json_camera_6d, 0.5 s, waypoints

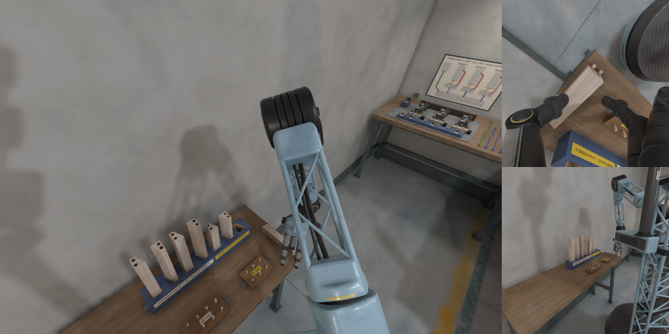R 180 340 1068, -12 74 66, -15 65 -75, 58, tips 0 -42 176, 30 123 159, 0 39 178, -30 124 157. Base. Camera 1021, 0 -77 -64
{"arm": {"position": [0.180, 0.340, 1.068], "rotation": [0.981, 0.193, -0.034, -0.154, 0.648, -0.746], "gripper": 0.058, "thumb": [0.000, -0.042, 0.176], "index": [0.030, 0.123, 0.159], "middle": [0.000, 0.039, 0.178], "ring": [-0.030, 0.124, 0.157]}, "base": [0.000, 0.000, 0.000]}

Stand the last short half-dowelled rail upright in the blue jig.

{"arm": {"position": [0.148, 0.312, 1.086], "rotation": [0.786, -0.369, 0.496, 0.617, 0.418, -0.667], "gripper": 0.058, "thumb": [0.000, -0.043, 0.176], "index": [0.030, 0.125, 0.157], "middle": [0.000, 0.040, 0.178], "ring": [-0.030, 0.124, 0.157]}, "base": [0.000, 0.000, 0.000]}
